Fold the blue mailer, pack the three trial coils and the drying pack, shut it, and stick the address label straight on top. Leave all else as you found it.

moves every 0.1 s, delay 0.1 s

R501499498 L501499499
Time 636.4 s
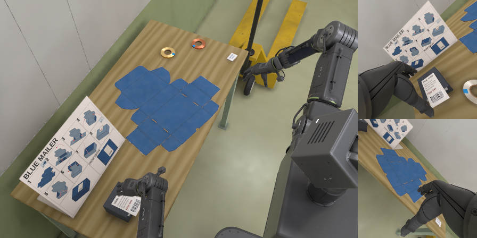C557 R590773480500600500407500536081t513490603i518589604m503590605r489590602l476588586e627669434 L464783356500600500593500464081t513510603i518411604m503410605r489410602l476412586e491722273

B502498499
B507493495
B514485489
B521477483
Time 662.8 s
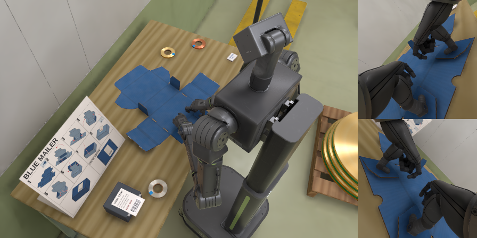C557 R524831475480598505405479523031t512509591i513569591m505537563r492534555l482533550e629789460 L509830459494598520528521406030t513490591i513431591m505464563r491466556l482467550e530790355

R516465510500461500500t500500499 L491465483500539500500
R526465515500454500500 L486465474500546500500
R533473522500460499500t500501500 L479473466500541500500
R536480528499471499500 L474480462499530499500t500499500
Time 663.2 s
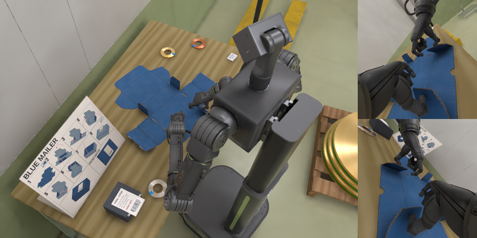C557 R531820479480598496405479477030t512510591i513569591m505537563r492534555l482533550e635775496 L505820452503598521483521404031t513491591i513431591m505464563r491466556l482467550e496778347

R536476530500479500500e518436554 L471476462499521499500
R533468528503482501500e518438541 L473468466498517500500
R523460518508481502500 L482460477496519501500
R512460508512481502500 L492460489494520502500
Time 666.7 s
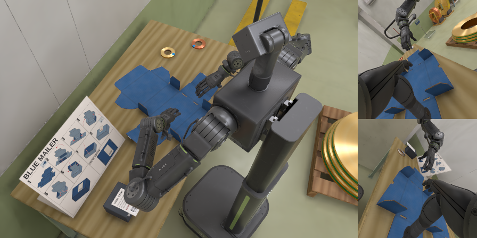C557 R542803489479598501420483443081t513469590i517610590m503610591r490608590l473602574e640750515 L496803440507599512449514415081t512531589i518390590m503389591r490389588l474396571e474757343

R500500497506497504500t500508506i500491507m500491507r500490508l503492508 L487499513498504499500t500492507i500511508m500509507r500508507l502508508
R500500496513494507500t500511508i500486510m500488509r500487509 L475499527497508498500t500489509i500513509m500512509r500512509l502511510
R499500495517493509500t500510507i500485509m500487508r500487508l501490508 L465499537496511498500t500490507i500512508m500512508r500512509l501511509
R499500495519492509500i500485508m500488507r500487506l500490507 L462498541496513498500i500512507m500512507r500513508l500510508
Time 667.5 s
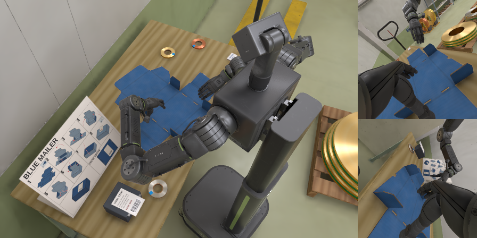C557 R541803488460587528432492427081t513486601i517582605m503584605r490582602l476582589e643752512 L476803461514599502431511428081t512515601i518417605m503415605r490416602l477418589e466761373

R499502495519492510500t499507503i500488500m500487500r500488500l500496502 L461500541497512499500t500492503i500511500m500512500r500512500l500508503e485472568
R499503495519491510500t500511502i500487500m500488500r500489500l500491502 L463503538497511499500t500488502i500511500m500511500r500512500l500509502e492472569
R500506496519492510500t500510501i500488500m500488500r500490500l501490502 L472514528497508499500t500486502i500511500m500512500r500512500e499479559
R500510496518492509500t500511500i500495500m500495500r500495500l500493501 L482525517498505500500t500488500i500506500m500511500r500505500l500504500e504487544
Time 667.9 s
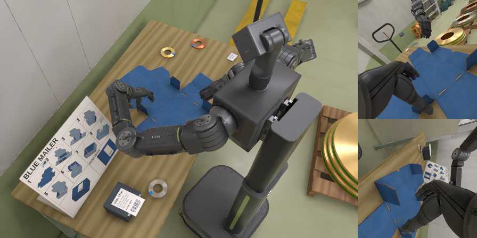C557 R540804487448575540439500421062t513495604i517569605m503571605r490569602l477574591e645754509 L464803473516599496423511437064t512504605i518429606m503427605r490430602l477428592e463754391

R500519496515494508500t500512500i500496500m500495500r500496500l500494500 L492531507t500490500i500505500m500505500r500504500l500504500e506495528
R500527496510495505500t500513500m500497500l500495500 L498530502t500490500i500504500m500503500l500504500e506500519
R500530497506497503500t500504500i500498500m500498500r500499500 L501526501t500490500l500503500e507504513
R500528498t501515499i500491499m500494499 L501523500i500505499m500504499
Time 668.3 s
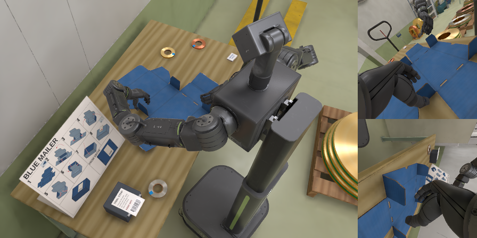C557 R539810487439563548444509417043t513509604i517564605m503565605r490564602l477567592e647758504 L461813476516598495421510440043t513491605i518436606m503435606r490435602l477433592e464751403

R500525498t500504500i501500500m500499500 L501515500t500500499i500500499m500501500
R500521499t500510499i500496500m500497500 L501508500t500499500i499500500
R500514499t499499500i500504500m500502500 Lt500498500i500498500m500499500
Ri500503500 L501500499
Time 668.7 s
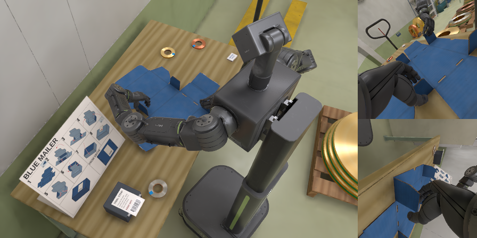C557 R539819487438562548445509417030t513518604i517560605m503562605r490564602l477566592e646763500 L461818477516599495421510439037t513486605i517437605m503437605r490435602l477434592e466753406

Rm500502500
hold
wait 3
L501499498
L501498498
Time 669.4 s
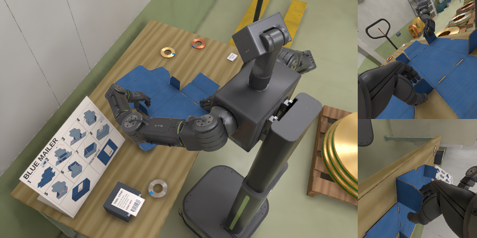C557 R539820487438562548445509417036t512516604i518564605m503564605r490564602l477566592e645763500 L461818477516599495421509439036t513485605i518437605m503437605r490435602l477434592e466753406

hold
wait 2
Rt500502500i500498500m500498500r500497500l500497500 Lt500497500i500502500m500503500r500503500l500502500
Rt500504500i500496500m500495500r500495500l500495500 Lt500495500i500504500m500505500r500505500l500504500
Ri500496500r500495500l500495500 Lt500495500r500505500
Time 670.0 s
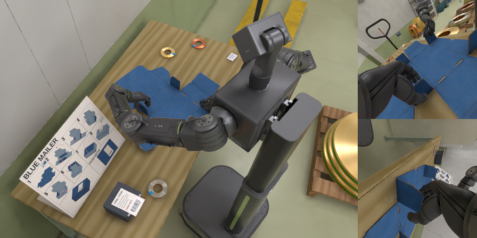C557 R539820487438562548445509417035t512516604i518563605m503563605r490564602l477565592e645763500 L461818477516599495421509439035t513484605i518437605m503437605r490436602l477434592e466753405

Rt500504500i500496500m500495500r500495500l500495500 Lt500495500i500504501m500505500r500505500l500504500
Rt500503500i500496500m500496500r500495500l500495500 Lt500495500i500504501m500505500r500505500l500504500
Rt500503500i500496500m500496500r500495500l500495500 Lt500495500i500504500m500505500r500505500l500504500
Rt500503500i500496500m500495500r500495500l500495500 Lt500496500i500507500m500505500r500505500l500505500
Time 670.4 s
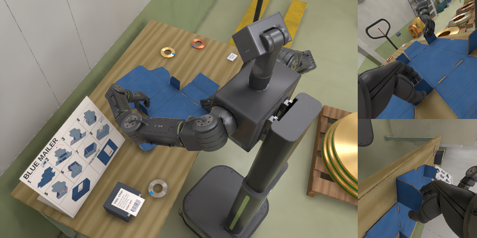C557 R539820487438562548445509417024t513521604i518558605m503557605r490556602l477558592e645763500 L461818477516599495421509439021t513477605i518443606m503444605r490443602l477440592e466753405

Rt500503500i500496500m500496500r500495500l500495500 Lt500496500i500506500m500505500r499505500l500505500
Rt500503500i500496500m500495500r500495500l500495500 Lt500495500i500506500m500505500r499505500l500506500
Rt500503500i500496500m500495500r500494500l500495500 Lt500495500i500507500m500505500r500505500l500506500
Rt500504500i500496500m500495500r500494500l500495500 Lt500495500i500506500m500505500r500505500l500506500
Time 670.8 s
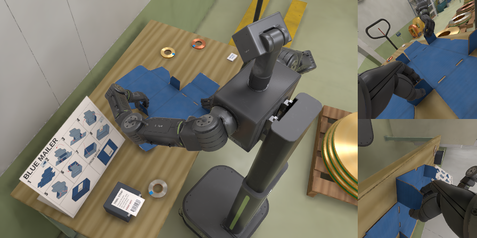C557 R539820487438562548445509417015t513524604i518553605m503551605r490550602l476552592e645763500 L461818477516599495421509439010t513472605i518450606m503450605r489449602l476447592e466753405

Rt500504500i500496500m500495500r500494500l500495500 Lt500495500i500507500m500505500r500506500l500506500
Rt500504500i500496500m500495500r500495500l501495500 Lt500495500i500506499m500505500r500506500l501506500
Rt500504500i500496500m500495500 Lt500498499i500503499m500501500r500506500l501507500
Rt500504500i500495500m500496500 Lt501488496i499507497m500501499r500505500l500506500
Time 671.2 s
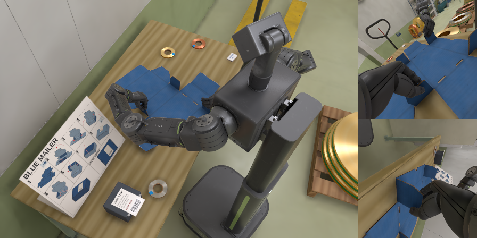C557 R539820487438562548445509417005t513529604i518548605m503545605r490543603l477546592e645763500 L461818477516599495421509439000t513469605i518455606m503456606r489456603l477454592e466753405

Rt500504500i500495500l500499500 Lt502479490i499512495m500503497
Rt500501500m500499500l500499500 Lt503474487i498515493m500506497
R500500499t501510497i500496498m500498499r500497500l500496500 L500500499r501505497
R500501499499501499500t502519492i499491495m500495497 L500501499i496517492r502506497l501501500
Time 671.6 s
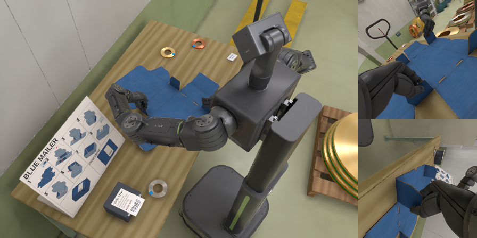C557 R539820487438562548445509417001t513530605i518545606m503542605r490542603l477544592e645763500 L461818477516599495421509439000t516466604i523455606m503457604r489459603l476459592e466753405

R499501499498501498500t503526487i499488493m501493496 L502502498501500502500t499475487
R497500501496500495500t503523488i499487494 L503502497503500503500i494517492r501503499
R494499503492500492500t502523489i499486494m501492496r500498499l500499500 L506501496506500506500
R492498505489500488500 L508501495508500509500
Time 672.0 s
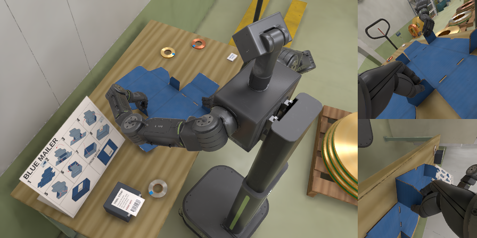C557 R538820487440565547445509417000t514534603i519545605m504542605r490540603l477540592e643762503 L462818476514599497421509440000t515466604i517455606m503457605r490460603l477460592e465753402

R490498507486500485500r501496498 L510500495510500511500t499477488m501505497r501505497
R489498508484500483500 L512500494511500512500
R489499509483500482500 L512499493512500512500
R489500510483500482500 L512499492513500513500
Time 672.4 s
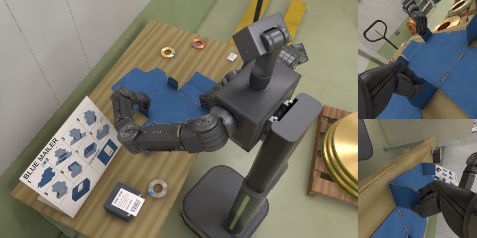C557 R536819488450579537446505416000t514533604i522543605m504542605r490538602l477540592e636760511 L464818476503600506420506440000t515465604i517455606m503457605r490460602l477460592e463754394

R489501511483500482500 L511500491513500513500e495498469
R489502511483500482500t503523489m500489494r500498499 L511501491513500513500t498478489r501503498e496497471
R489502511483500482500 L511502490513500513500
R489502510484500483500t505522489i495488494m500486492 L511502490513501512500
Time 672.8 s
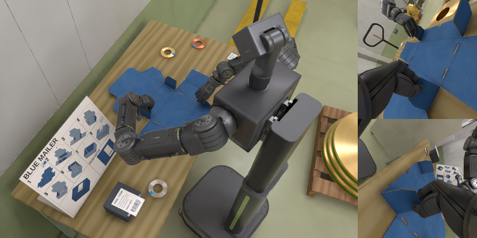C557 R533820491469593521446500416000t512534603i522542605m504545607r490536601l477540592e626758518 L467818474488597520420502441000t515465604i517455606m503458604r490461601l477460592e461753383

R489504510486500486500 L511503490513501512500t497478489i499519491r500501499
R488506510489500489500 L511505490512501513500
R487509510493500493500t509521490i500489495m500485492r500499500 L511507490513500514500i499518492
R488512510 L512509490513500515500
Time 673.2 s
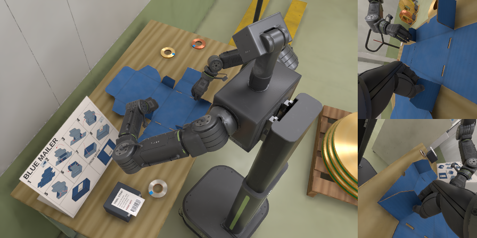C557 R530821494485599505446496416000t509534603i515543604m504545607r490536601l477540592e617760520 L470818471473590534420498441000t515466604i518455606m503459604r490462601l477460592e461753375

R489516511 L513511491511500514500t496476489m500502499
R490519511t507522490i502487494m500488494 L513512492508500512500t501475488i498517493m501503499
R492521509 L511513494504499508500
R493521508 L509513495501499505500
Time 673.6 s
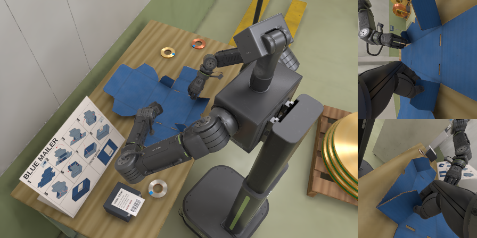C557 R526824497489599503446496416000t504534602i519544604m503546608r490535601l477540592e611762519 L473818468457578545421492439000t514467604i518454606m504459604r490462600l477460592e465757367

R495517506 L507513496
R497514504t515523491i497493497 L505512497499500501500
R499511503
hold
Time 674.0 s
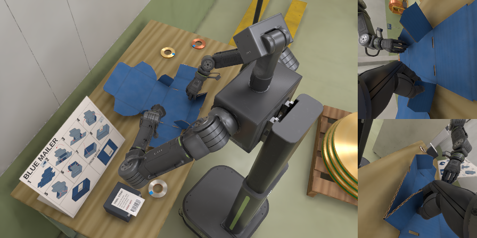C557 R524827499488599504446497416000t499535601i519536601m503547608r490536601l477540592e610764518 L475820467454576545423490437000t515467604i518455606m504460603r490462600l477460592e467760365

hold
hold
R501505502t515518493i498498499m501489494r500501500l499502500 L502508501499497500500t502470484i498519491m500503498
R502503502t511503500i499508502m500502499r499508501l498510501 L502507502499494499500t503469483i498520490
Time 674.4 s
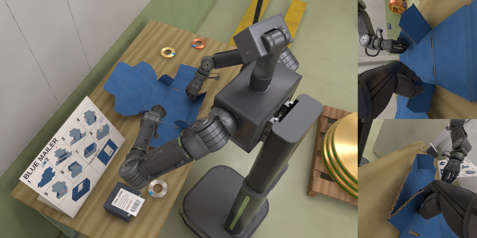C557 R524827499488599503446496416000t499536601i518537602m503547607r489537602l477540592e609764518 L475820466453576545423490437000t515467604i518455606m504460603r490462600l477460592e467760365

R503500503t510486504i501520504m500509499r499521501l498519501 L502507502500491499500
R505497504t509479504i501522503m500512499r499523502l501523500 L502506502500489499500
R506491508499501502500t511477504i500521501m500511499r500515500 L502506501500489499500
R508485511500501504500t512482501m500509499r501508499l502507499 L502506500500489499500
